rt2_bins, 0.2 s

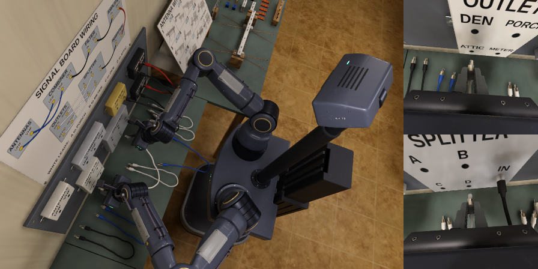R 553 38 928, 61 -1 -79, -1 -100 0, 12. L 555 273 928, 61 -1 -80, -1 -100 0, 12. Base. Camera 286 410 1985, 0 -43 -91, -94 -31 15

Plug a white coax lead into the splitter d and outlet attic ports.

0 130 128 127 128 128 128 255 131 129 129 128 128 128 254 128 128 128
